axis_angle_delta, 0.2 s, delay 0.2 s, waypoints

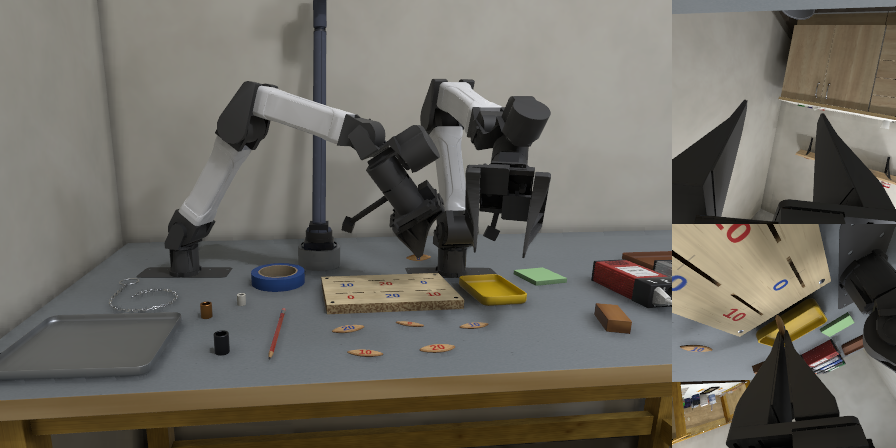R 191 198 87, -12 60 -79, -95 15 26, 3. L 386 284 151, 79 -32 -52, 36 93 -2, 65. Camera 1044 43 334, -98 0 -22, 0 100 0

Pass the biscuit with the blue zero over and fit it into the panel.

right position: -1.4 0.9 -0.7; rotation: -0.22 -0.72 0.66 7.8; gripper: 0.0
left position: 0.0 0.0 0.0; rotation: -0.06 -0.54 -0.84 0.2
